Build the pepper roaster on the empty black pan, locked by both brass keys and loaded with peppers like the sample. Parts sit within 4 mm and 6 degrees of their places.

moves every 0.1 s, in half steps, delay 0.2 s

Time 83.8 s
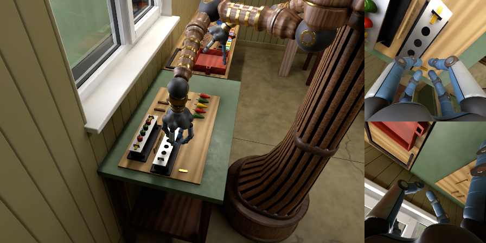C542 R541681620448583519461497408016t500482679i646500657m500518679r354500657e657642671 L500709449500600500531500595030t500525679i525500679m500475679r475500679e534592535

L512504468500462500500e482498478
L514506468500462500500
L512506470500464500500
L509506471500464500500
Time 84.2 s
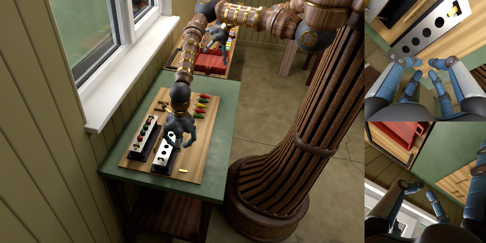C542 R541681620448583519461497408016t500482679i646500657m500518679r354500657e657642671 L502710442500600500503500600030t500525679i525500679m500475679r475500679e529592530

L512506470500464500500
L512506470500464500500e482498474
L512508470500464500500e482496474
L512510470500464502500e483498472
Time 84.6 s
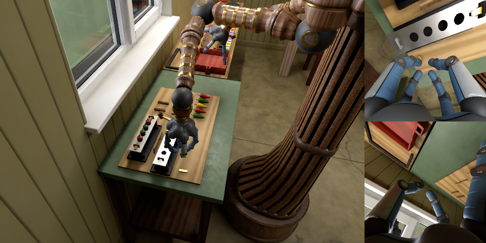C542 R541681620448583519461497408016t500482679i646500657m500518679r354500657e657642671 L505712436500600500474500597030t500525679i525500679m500475679r475500679e525592525

L512520470500464500500
L511532474500466500500
L507542481500480500500
L503546492500494500500
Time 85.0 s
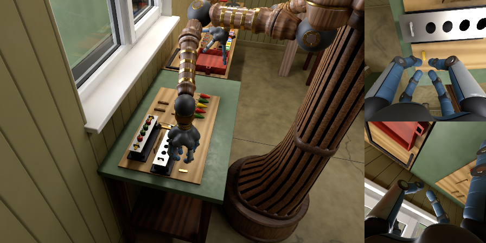C542 R541681620448583519461497408016t500482679i646500657m500518679r354500657e657641671 L507716430500600500449500586030t500525679i525500679m500475679r475500679e521593518

L502530498
hold
L502498500500500502500
hold
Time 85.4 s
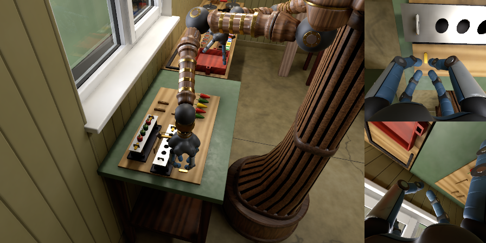C542 R541681620448583519461497408016t500482679i646500657m500518679r354500657e657641671 L507723429500600500446500584030t500525679i525500679m500475679r475500679e521598516

hold
L500518498500498500500t500502500i502500500m500499500r499500500
L500538498500496500500e497522491
L502544500500496500500e498526489
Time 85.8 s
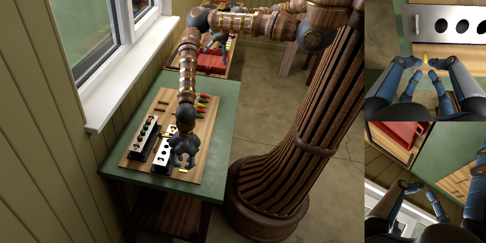C542 R541681620448583519461497408016t500482679i646500657m500518679r354500657e657641671 L507724429500600500446500584030t500525679i525500679m500475679r475500679e521599516

L502542500m500499500r499500500e500528490
L500538498
L502534498
L502520498
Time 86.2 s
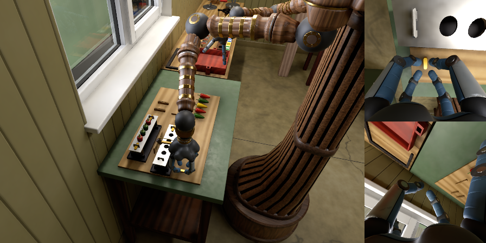C542 R541681620448583519461497408016t500482679i646500657m500518679r354500657e657641671 L507734429500600500444500583033t500527679i527500679m500474679r474500679e521605514

hold
hold
Lt500497500i497500500m500503500r503500500
Lt500494500i495500500m500506500r506500500
hold
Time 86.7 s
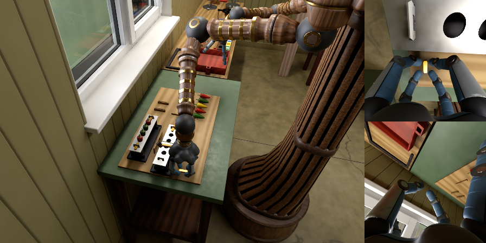C542 R541681620448583519461497408016t500482679i646500657m500518679r354500657e657641671 L507737429500600500444500583032t500526679i526500679m500474679r474500679e521607514

Lt500494500i495500500m500506500r506500500
Lt500494500i495500500m500506500r506500500
Lt500494500i495500500m500506500r506500500
Lt500498499i498500499m500503499r503500499
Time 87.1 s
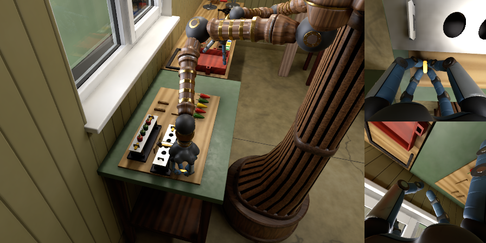C542 R541681620448583519461497408016t500482679i646500657m500518679r354500657e657641671 L507736429500600500444500583019t500519680i521500679m500480680r480500680e521607514

Lt500495496i493500496m500508495r508500495
Lt500495496i492501495m499509494r508499494
Li493501496r507499496
Li496502498r504498498
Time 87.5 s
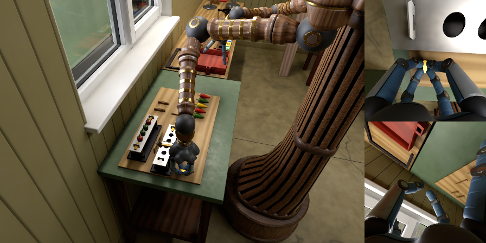C542 R541681620448583519461497408016t500482679i646500657m500518679r354500657e657641671 L507736429500600500444500583012t500516678i517499678m501484678r485501678e521607514

Li495501497m499506497r506498497
Lt500496499i494501497m499507497r507498497
L502498498t500496498i493501496m499508496r508498496
L500476498t500495498i492501496m498509495r509498495
L500452498502498500500t500495497i491502495m498510494r509498494
L496434501502488500500i490502495m497511494r510498494
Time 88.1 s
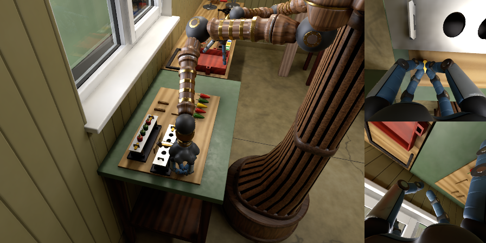C542 R541681620448583519461497408016t500482679i646500657m500518679r354500657e657641671 L507736429500600500444500583008t500513677i515498677m503486677r486502677e521606514

L491432504500478500500r511498494e497442508
L485448505500470500500t500494496e495442503
L482466507500466498500
L481478507500464498500
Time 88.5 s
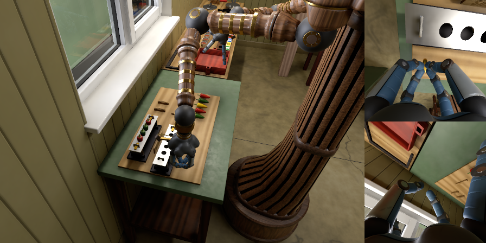C542 R541681620448583519461497408016t500482679i646500657m500518679r354500657e657642671 L505722430499600500435500576007t500513677i515498676m503487677r486503677e520594516

L481484507500464500500
L481484507500464500500
L483486505500462500500
L483486505500462500500e497478493
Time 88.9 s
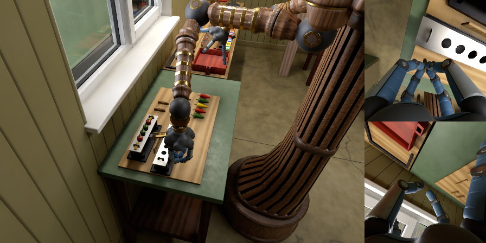C542 R541681620448583519461497408016t500482679i646500657m500518679r354500657e657641671 L501717432500600500416500555007t500513677i515498677m503487677r487503677e520588516

L482484507500464500500
L482484507500464500500
L481486507500464500500
L481486507500464500500
